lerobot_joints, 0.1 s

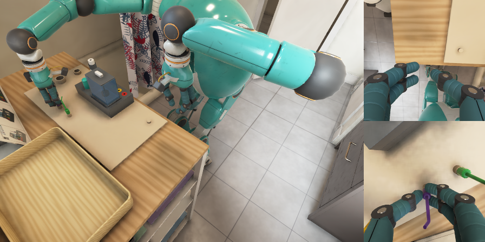R joints 118 43 -83 59 100 -89 -32, 643 -123 888, -1 0 -100, 29 96 0, 3, tips 0 -10 146, 12 9 147, -12 11 147. L joints 127 95 -74 127 -62 97 -15, 374 263 1015, -1 0 -100, 22 -98 0, 17, tips 0 18 146, 12 -16 147, -12 -16 146. Torso joints 386. Base. Camera 646 604 1451, -43 -49 -76, -78 62 4
{"right_j1.pos": 117.8, "right_j2.pos": 42.5, "right_j3.pos": -82.7, "right_j4.pos": 58.5, "right_j5.pos": 99.6, "right_j6.pos": -88.5, "right_j7.pos": -31.5, "right_grip.pos": 2, "right_thumb_x.pos": 0.0, "right_thumb_y.pos": -10.1, "right_thumb_z.pos": 145.6, "right_index_x.pos": 11.5, "right_index_y.pos": 8.8, "right_index_z.pos": 146.9, "right_middle_x.pos": -11.5, "right_middle_y.pos": 10.6, "right_middle_z.pos": 146.7, "left_j1.pos": 127.3, "left_j2.pos": 95.4, "left_j3.pos": -73.7, "left_j4.pos": 126.9, "left_j5.pos": -62.0, "left_j6.pos": 97.1, "left_j7.pos": -15.5, "left_grip.pos": 13, "left_thumb_x.pos": 0.0, "left_thumb_y.pos": 17.7, "left_thumb_z.pos": 145.6, "left_index_x.pos": 11.5, "left_index_y.pos": -16.2, "left_index_z.pos": 146.7, "left_middle_x.pos": -11.5, "left_middle_y.pos": -16.4, "left_middle_z.pos": 146.2, "t1.pos": 386.3, "forward.pos": 0.0, "left.pos": 0.0, "turn_left.pos": 0.0}

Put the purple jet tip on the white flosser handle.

{"right_j1.pos": 119.7, "right_j2.pos": 43.3, "right_j3.pos": -81.6, "right_j4.pos": 58.8, "right_j5.pos": 100.2, "right_j6.pos": -91.1, "right_j7.pos": -31.4, "right_grip.pos": 0, "right_thumb_x.pos": 0.0, "right_thumb_y.pos": -3.2, "right_thumb_z.pos": 142.2, "right_index_x.pos": 11.5, "right_index_y.pos": 5.5, "right_index_z.pos": 145.4, "right_middle_x.pos": -11.5, "right_middle_y.pos": 5.6, "right_middle_z.pos": 144.7, "left_j1.pos": 127.3, "left_j2.pos": 95.4, "left_j3.pos": -73.6, "left_j4.pos": 126.9, "left_j5.pos": -61.9, "left_j6.pos": 97.1, "left_j7.pos": -15.4, "left_grip.pos": 14, "left_thumb_x.pos": 0.0, "left_thumb_y.pos": 17.9, "left_thumb_z.pos": 145.7, "left_index_x.pos": 11.5, "left_index_y.pos": -16.1, "left_index_z.pos": 146.7, "left_middle_x.pos": -11.5, "left_middle_y.pos": -17.0, "left_middle_z.pos": 146.2, "t1.pos": 386.4, "forward.pos": -0.2, "left.pos": 0.0, "turn_left.pos": 0.0}
